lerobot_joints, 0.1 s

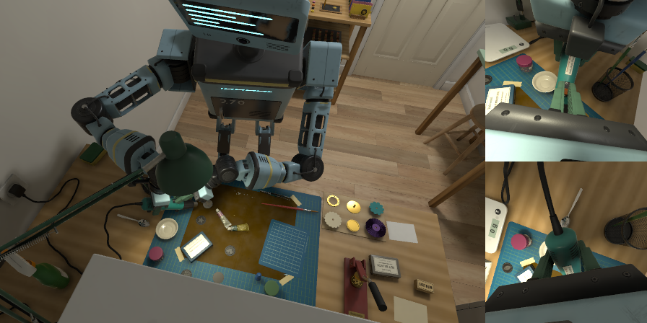R joints 108 49 -89 112 -113 100 128, 495 -290 886, 13 -32 -94, -91 -40 1, 45. L joints 73 3 -70 97 -148 49 16, 461 -213 884, 34 -80 -50, -92 -40 1, 9. Torso joints 408. Base. Camera 880 13 1760, -56 -1 -83, -6 100 3
{"right_j1.pos": 107.6, "right_j2.pos": 48.8, "right_j3.pos": -89.1, "right_j4.pos": 111.7, "right_j5.pos": -113.1, "right_j6.pos": 100.0, "right_j7.pos": 128.2, "right_grip.pos": 41, "left_j1.pos": 72.5, "left_j2.pos": 3.1, "left_j3.pos": -69.6, "left_j4.pos": 97.3, "left_j5.pos": -147.7, "left_j6.pos": 48.8, "left_j7.pos": 15.9, "left_grip.pos": 8, "t1.pos": 407.8, "forward.pos": 0.0, "left.pos": 0.0, "turn_left.pos": 0.0}

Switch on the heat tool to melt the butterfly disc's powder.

{"right_j1.pos": 107.7, "right_j2.pos": 48.9, "right_j3.pos": -89.0, "right_j4.pos": 111.7, "right_j5.pos": -113.0, "right_j6.pos": 100.1, "right_j7.pos": 128.1, "right_grip.pos": 32, "left_j1.pos": 72.5, "left_j2.pos": 3.3, "left_j3.pos": -69.6, "left_j4.pos": 97.4, "left_j5.pos": -147.6, "left_j6.pos": 49.0, "left_j7.pos": 16.0, "left_grip.pos": 0, "t1.pos": 407.8, "forward.pos": 0.0, "left.pos": 0.0, "turn_left.pos": 0.0}
